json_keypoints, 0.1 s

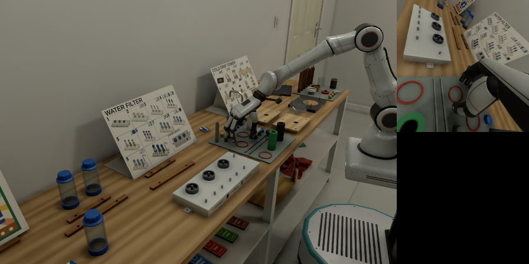R 655 173 831, 0 0 -100, 78 62 0, 70, tips 21 21 176, 34 112 178, 9 112 178, -14 57 94, -31 56 85. Base. Camera 322 1490 1517, 35 -83 -44, -92 -39 0
{"arm": {"points": [654.3, 173.0, 950.9, 619.7, 144.8, 830.9, 690.0, 200.6, 831.0], "thumb": [21.5, 20.8, 176.4], "index": [33.6, 111.9, 178.0], "middle": [8.6, 111.8, 178.0], "ring": [-14.1, 56.8, 93.9], "little": [-30.6, 55.5, 85.0]}, "base": [0.0, 0.0, 0.000]}

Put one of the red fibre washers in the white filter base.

{"arm": {"points": [653.9, 172.9, 946.8, 619.4, 144.6, 826.7, 689.9, 200.6, 827.0], "thumb": [21.6, 19.7, 176.5], "index": [33.8, 111.5, 178.0], "middle": [8.6, 112.0, 178.0], "ring": [-14.1, 57.6, 93.5], "little": [-30.3, 55.6, 85.1]}, "base": [0.0, -0.2, 0.000]}
